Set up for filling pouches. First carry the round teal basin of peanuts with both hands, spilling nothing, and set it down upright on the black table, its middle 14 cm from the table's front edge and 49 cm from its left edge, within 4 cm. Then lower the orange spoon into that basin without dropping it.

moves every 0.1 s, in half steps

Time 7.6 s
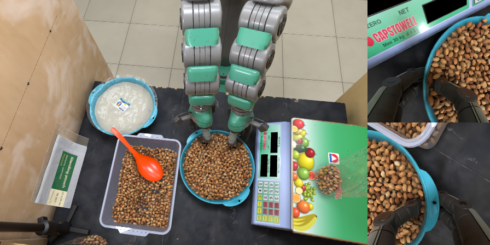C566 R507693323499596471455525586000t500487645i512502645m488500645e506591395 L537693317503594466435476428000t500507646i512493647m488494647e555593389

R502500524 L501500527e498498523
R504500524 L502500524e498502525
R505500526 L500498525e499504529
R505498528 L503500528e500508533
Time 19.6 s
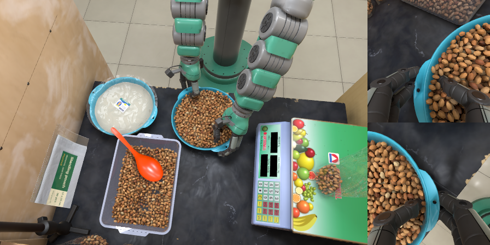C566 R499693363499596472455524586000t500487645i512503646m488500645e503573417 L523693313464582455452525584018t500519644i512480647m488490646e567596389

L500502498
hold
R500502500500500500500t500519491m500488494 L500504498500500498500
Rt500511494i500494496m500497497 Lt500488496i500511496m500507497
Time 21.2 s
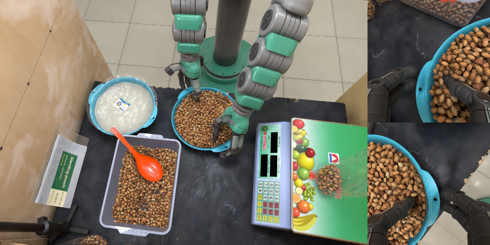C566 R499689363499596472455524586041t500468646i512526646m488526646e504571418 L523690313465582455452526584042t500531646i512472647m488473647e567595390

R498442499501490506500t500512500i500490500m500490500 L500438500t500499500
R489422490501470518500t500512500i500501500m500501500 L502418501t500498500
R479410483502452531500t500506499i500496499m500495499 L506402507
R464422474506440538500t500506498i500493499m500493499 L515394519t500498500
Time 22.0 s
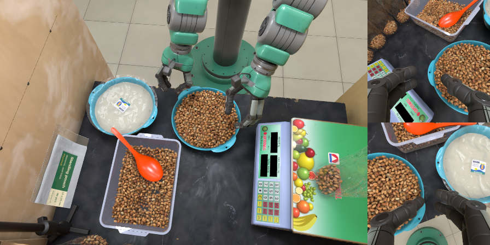C566 R485667353478594473409490540016t500484644i512517646m488517646e508561420 L530656322465582454452527583039t500529646i512472647m488473647e577565403

R442500453517438541500t500503499i500498499m500497499 L563456583
R442502453519440541500t500495502i500502501m500503501 L564468587
R441502455521440542500i500501501 L566472586
R441504455525442541500m500502501 L566474588
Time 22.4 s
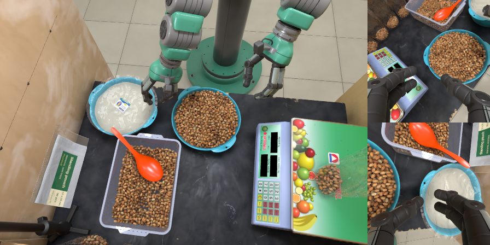C566 R471667343462588473410458489017t500483645i512517646m488517646e506567413 L545647342465581454452527583039t500529646i512472647m488473647e590552417

R440502451527442541500 L567476590
R435504449529444540500 L566474588
R431506450531444541500 L566474588
R428506444530448538500 L563478585
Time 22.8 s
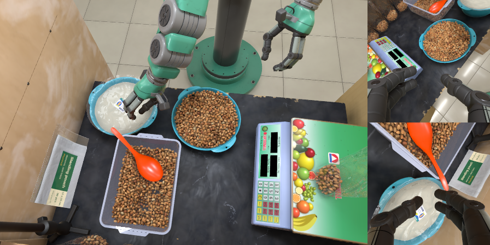C566 R457667332448582474437443447018t500482645i512517647m488517647e502576404 L559641360465581453451527583039t500529646i512472647m488473647e604544433

R431514448529456534500 L557476576
R444518461520472522500 L542486559
R464518474509486512500 L528488538
R481512488 L513498519
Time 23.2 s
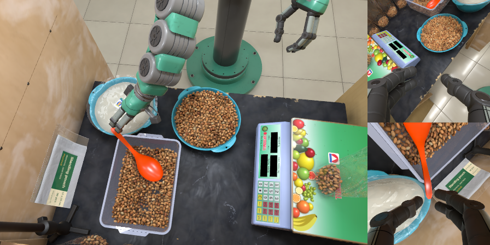C566 R447670325442578475455444430018t500482645i512517647m488517647e496586397 L566638370465582454452526583039t500529646i512472647m488473647e612539445

hold
hold
R500502500
R491514496
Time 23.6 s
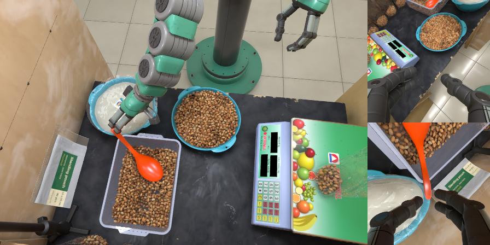C566 R446671325442577475456444430018t500482645i512517647m488517647e496587397 L567638371465582455452526584039t500529646i512472647m488473647e613539445

R480528493500498500500
R473534492
R475532492
R482526492
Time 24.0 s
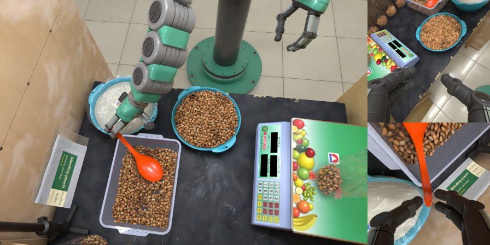C566 R441677323442577475456444430018t500482645i512517647m488517647e492592395 L567638371465582455452526584039t500529646i512472647m488473647e613539445

R486520493
R493510496
hold
hold
Rt500503500i500497500m500497500
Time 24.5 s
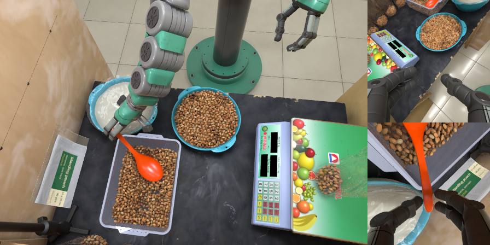C566 R440679322442577474456444430018t500482645i512517647m488517647e490594394 L567638371465582455452526584039t500529646i512472647m488473647e613539445

Rt500505500i500495500m500495500
Ri500495500m500495500
Rt500505500i500494500m500495500
Rt500505500i500494500m500495500
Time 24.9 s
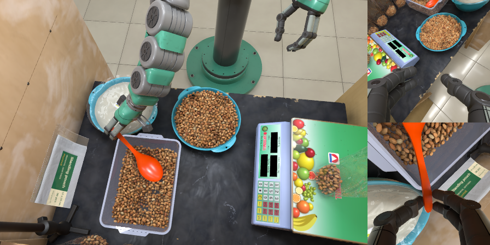C566 R440679322442577474456444430009t500486646i512513647m488512647e490594394 L567638371465582455452526584039t500529646i512472647m488473647e613539445

Rt500503500i500494500m500495500
Rt500499500i500499500m500494500
Rm500494500
Rt500503499i500497499m500498499
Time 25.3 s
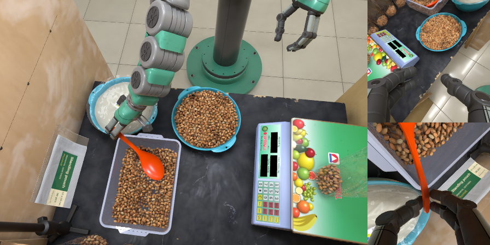C566 R440679322442577474456444430004t500487646i512509647m488507647e490594394 L567638371465582455452526584039t500529646i512472647m488473647e613539445

Rt500507498i500494498m500497498
Rt500509497i500493497m500497497
Rt500506498i500495498m500497498
R500498500t500506498i500495498m500496498
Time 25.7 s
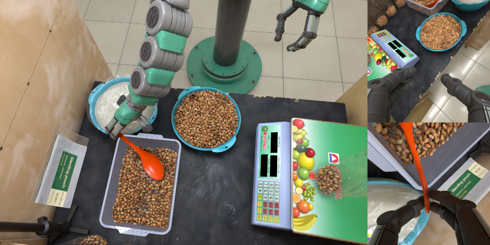C566 R440679322442577474456444430000t500490645i512508647m488507646e490594394 L567638371465582455452526584039t500529646i512472647m488473647e613539445

R500484502
R500466506
R501448510i500494498
R501442512t500506497m500495498
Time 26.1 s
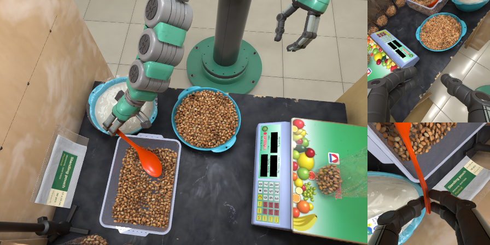C566 R440673323442577474456444430000t500491645i512507647m488507646e491589396 L567638371465582455452526584039t500529646i512472647m488473647e613539445

R503448512m500495498
R502460508t500506498i500494498
R503478503t500505498
Ri500493497
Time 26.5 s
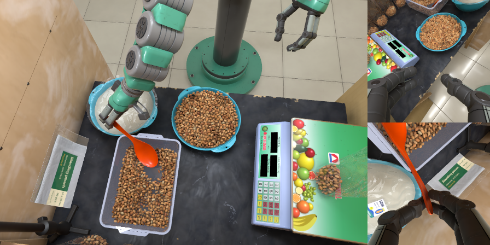C566 R440665325442577474456444430000t500492644i512507647m488505645e492582399 L567638371465582455452526584039t500529646i512472647m488473647e613539445

R500500500
hold
hold
hold
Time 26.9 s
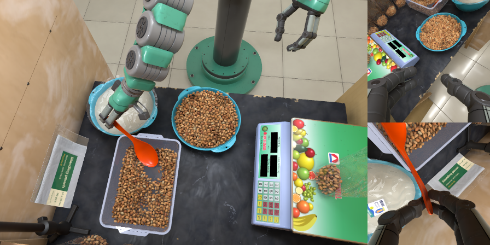C566 R440664325442577474456444430000t500492644i512507647m488505645e492582399 L567638371465582455452526584039t500529646i512472647m488473647e613539445

hold
hold
hold
hold
hold
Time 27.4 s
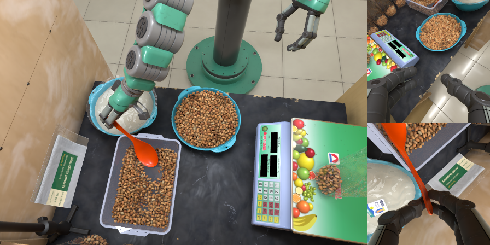C566 R440664325442577474456444430000t500492644i512506647m488505645e492582399 L567638371465582455452526584039t500529646i512472647m488473647e613539445

hold
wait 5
Ri500492497m500498500
hold
hold
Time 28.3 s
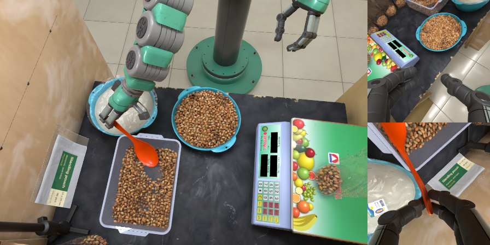C566 R440664325442577474456444430000t500492644i512506647m488505646e492582399 L567638371465582455452526584039t500529646i512472647m488473647e613539445

hold
hold
Rt500505498i500492496
hold
Rt500506498m500498499
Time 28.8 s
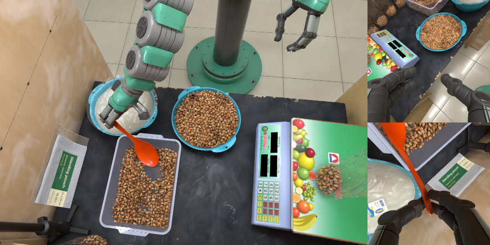C566 R440664325442577474456444430000t500492645i512506646m488504646e492582399 L567638371465582455452526584039t500529646i512472647m488473647e613539445

Ri500492496
hold
Ri500491496m500498499
Rt500506497
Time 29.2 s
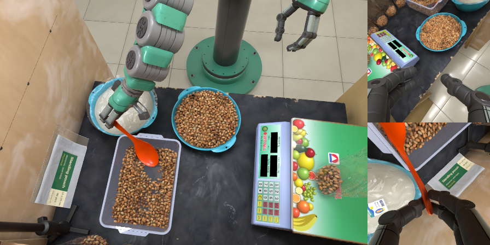C566 R440664325442577474456444430000t500492645i512506646m488504646e492582399 L567638371465582455452526584039t500529646i512472647m488473647e613539445

hold
hold
hold
hold
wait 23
